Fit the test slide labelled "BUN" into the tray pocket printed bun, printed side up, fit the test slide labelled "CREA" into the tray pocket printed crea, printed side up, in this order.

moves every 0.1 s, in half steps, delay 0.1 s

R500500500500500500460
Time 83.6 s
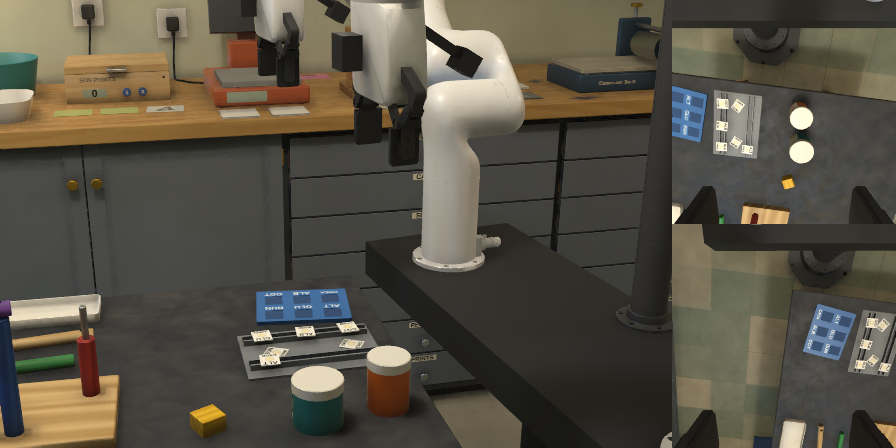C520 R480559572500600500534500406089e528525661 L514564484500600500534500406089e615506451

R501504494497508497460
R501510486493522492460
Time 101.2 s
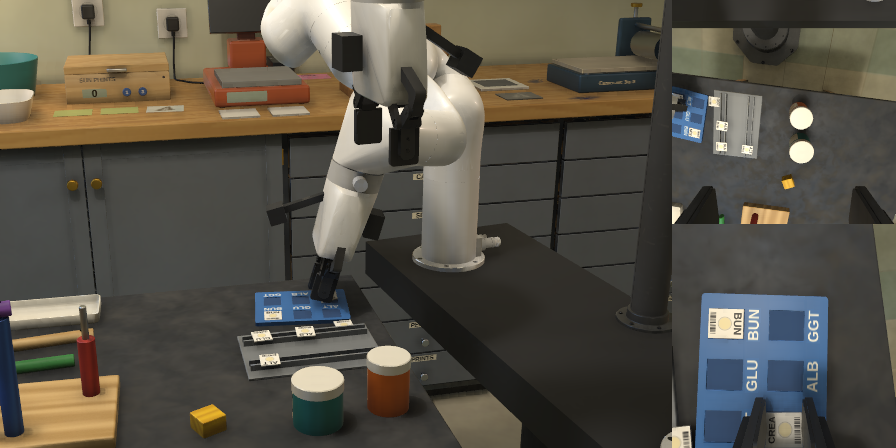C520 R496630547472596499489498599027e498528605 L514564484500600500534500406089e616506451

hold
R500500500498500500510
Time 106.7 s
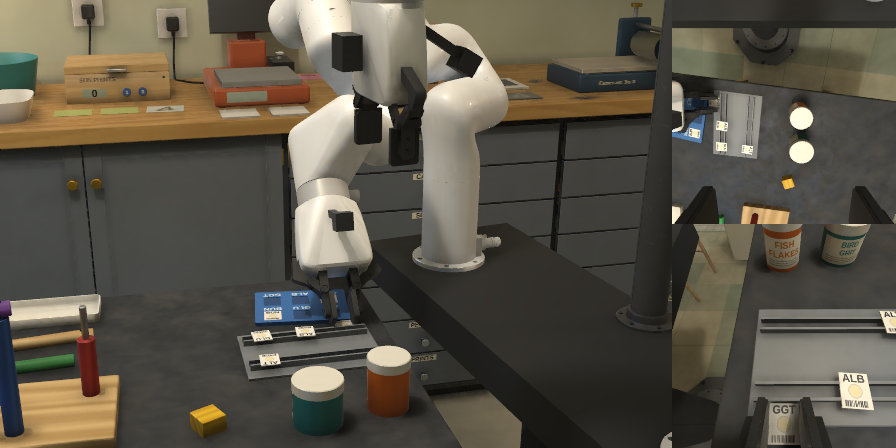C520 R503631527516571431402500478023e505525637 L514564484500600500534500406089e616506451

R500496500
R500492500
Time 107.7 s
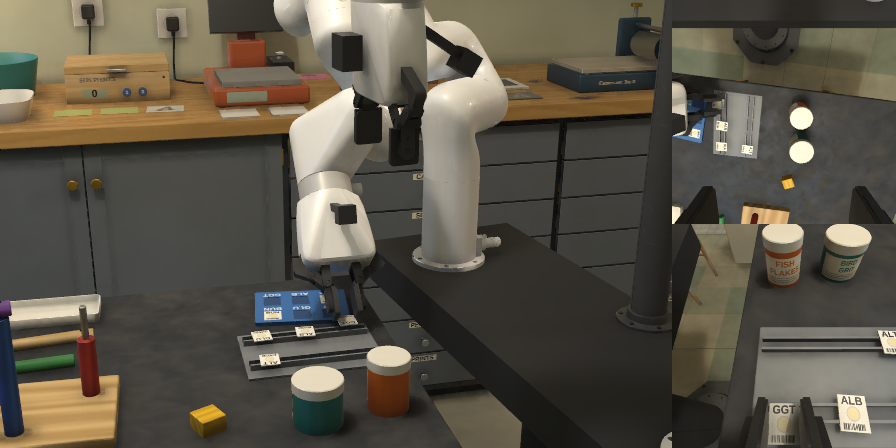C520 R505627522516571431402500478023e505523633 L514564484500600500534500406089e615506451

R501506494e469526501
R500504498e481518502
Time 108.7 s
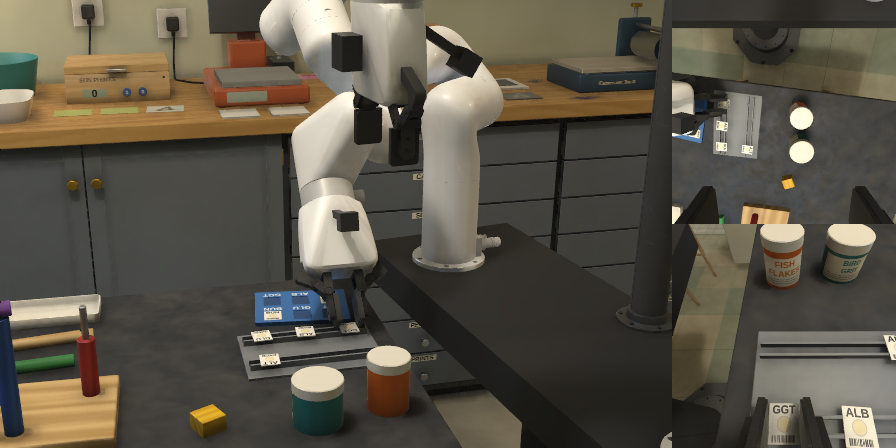C520 R505629521515571431402500478032e500527633 L514564484500600500534500406089e615506451

hold
hold
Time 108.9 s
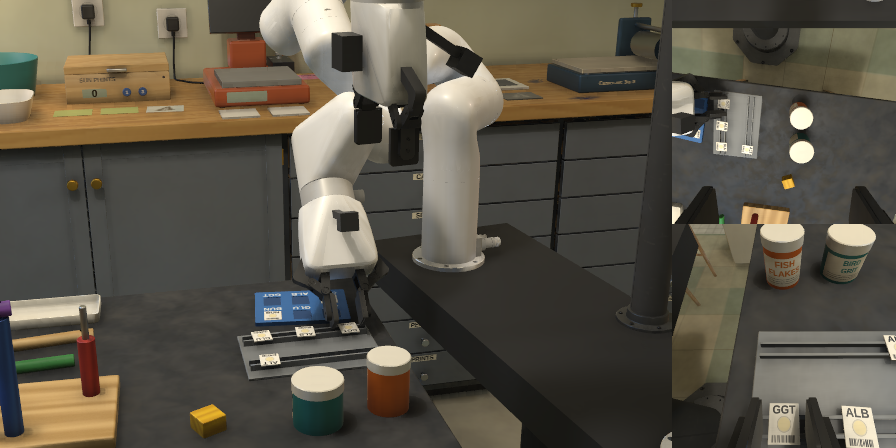C520 R505629521516571431402500478032e501527633 L514564484500600500534500406089e615506451

hold
R498480502500500500540e553454491
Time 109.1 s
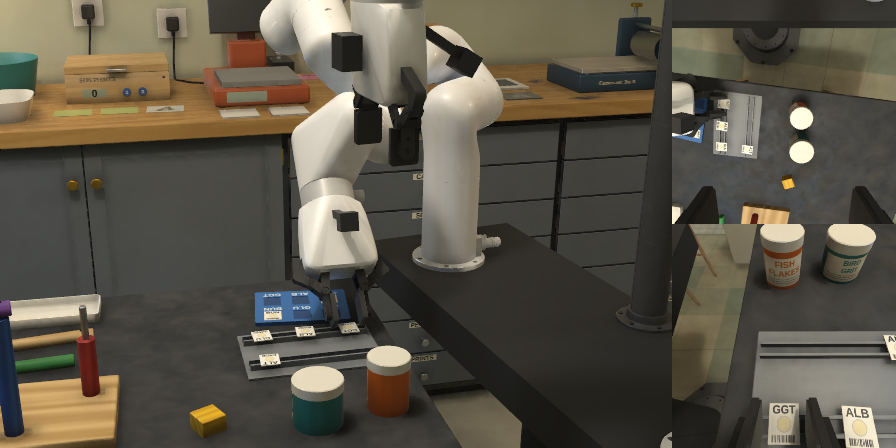C520 R505629521516571431402500478032e501527633 L514564484500600500534500406089e615506451

R495460505498500502540e605418488
R496442518498500502540e640414504
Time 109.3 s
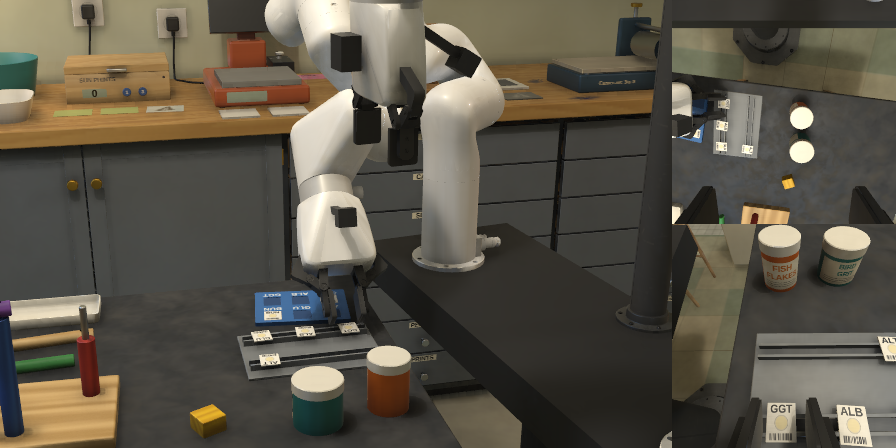C520 R504625521515570431402499478040e511519632 L514564484500600500534500406089e615506451

R494436536500500498540e638444536
R492438556502498498532
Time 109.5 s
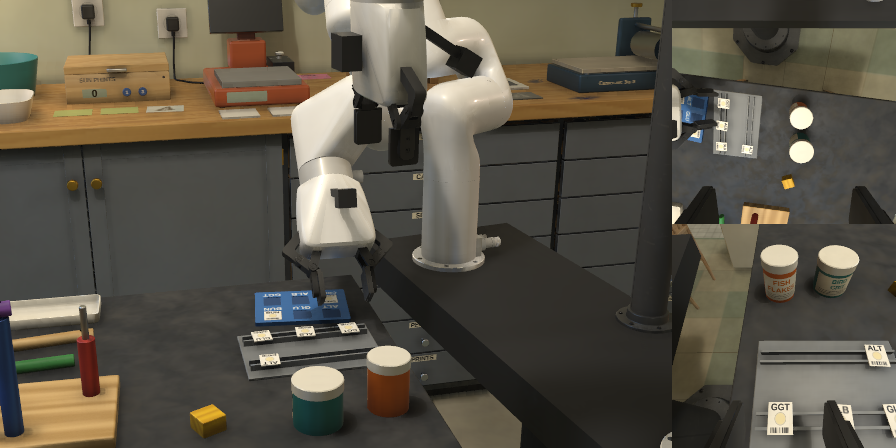C520 R504618524514570430402499479077e525512635 L514564484500600500534500406089e615506451

R490442567
R486452566
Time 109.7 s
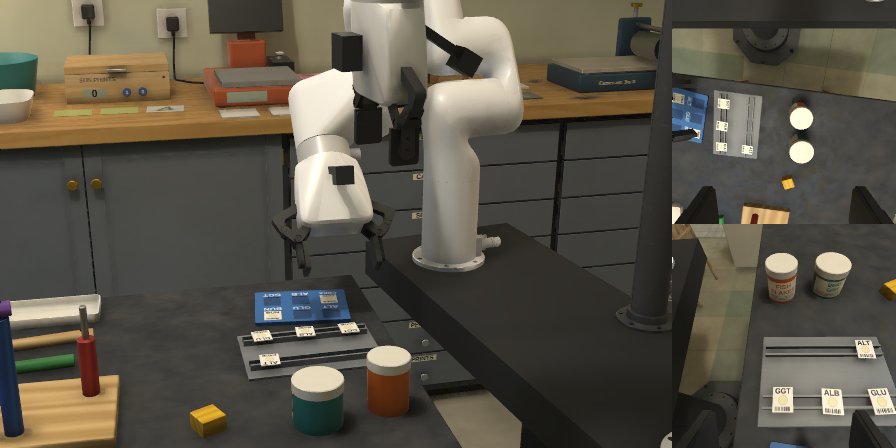C520 R503612531515571431402499478089e536512643 L514564484500600500534500406089e615506451

R488464555
R493480533
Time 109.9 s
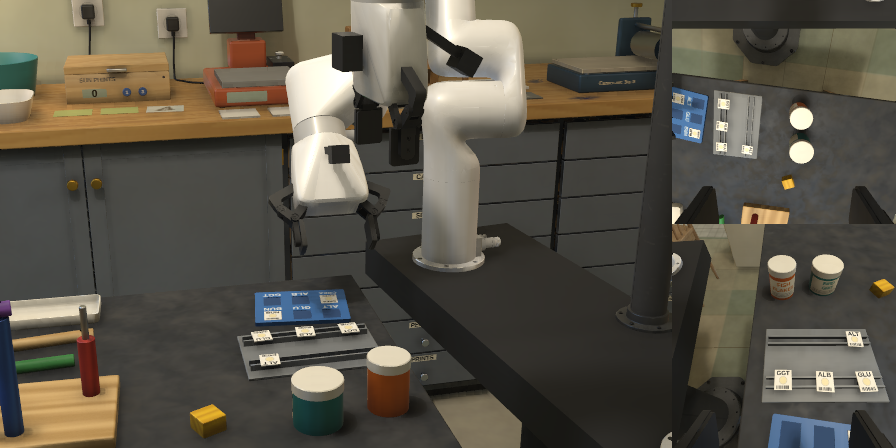C520 R502609536515571431402499478089e544513649 L514564484500600500534500406089e615506451

hold
hold
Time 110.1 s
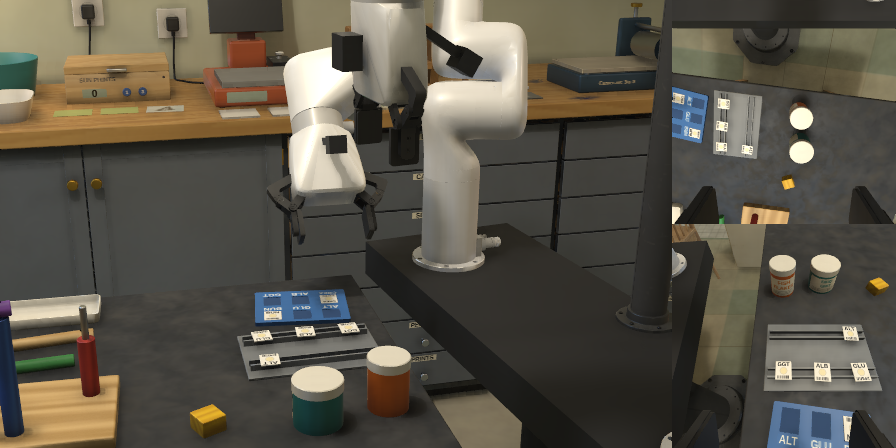C520 R501607538515571431402500478089e547514651 L514564484500600500534500406089e615506451

hold
hold
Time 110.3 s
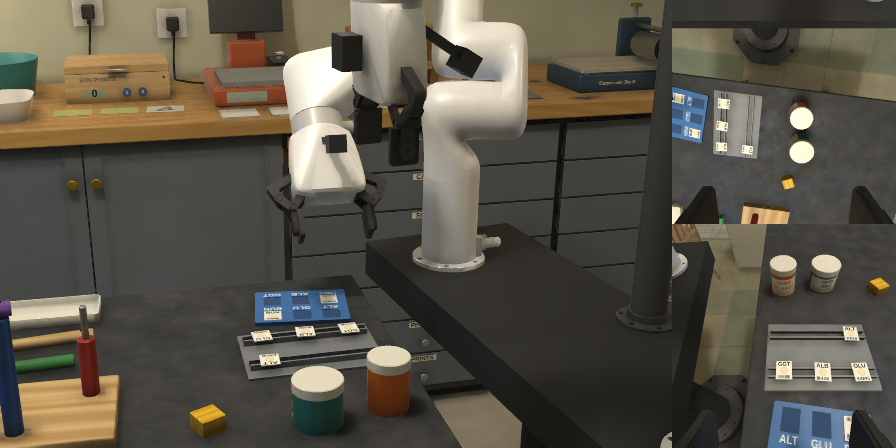C520 R501607538515571431402500478089e546514651 L514564485500600500534500406089e615506451

hold
hold
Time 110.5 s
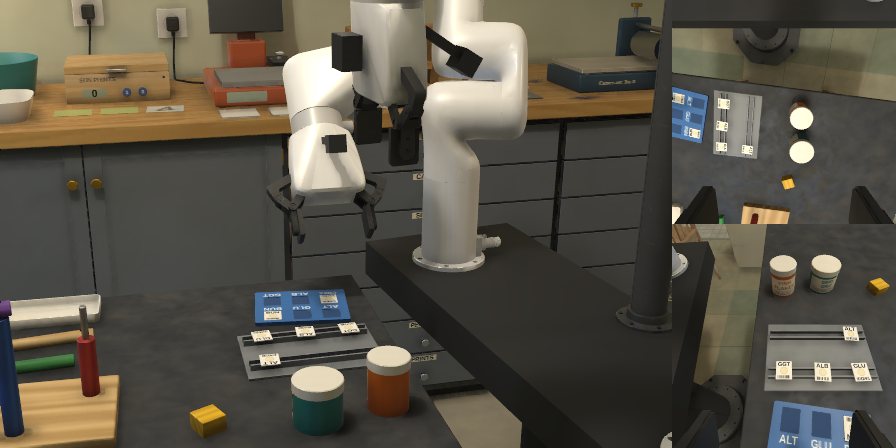C520 R501607538515571431402500478089e546514650 L514564484500600500534500406089e615506451

hold
hold
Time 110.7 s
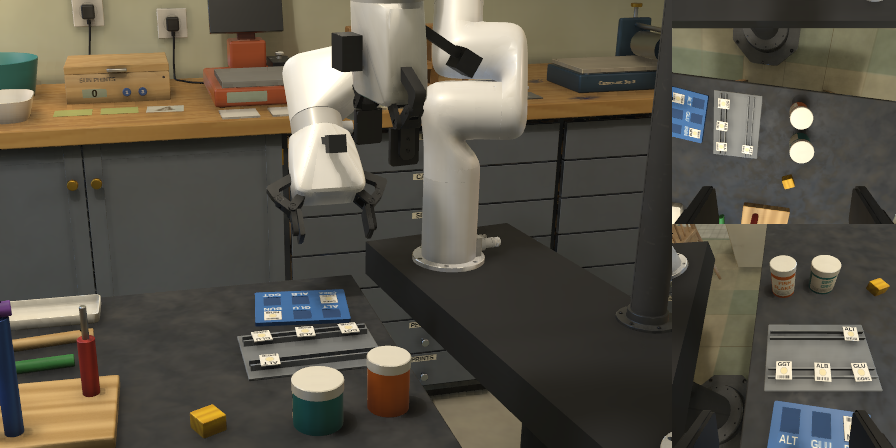C520 R501607538515571431402500478089e546514650 L514564484500600500534500406089e615506451

hold
hold
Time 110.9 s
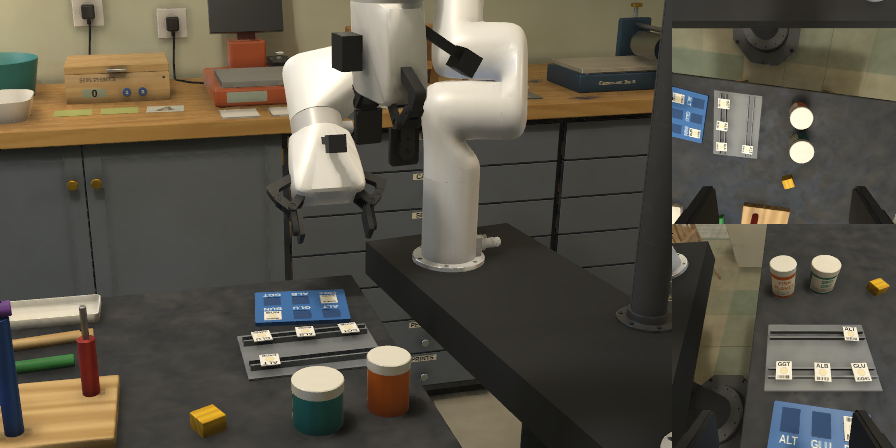C520 R501607538515571431402500478089e546514650 L514564484500600500534500406089e615506451

done
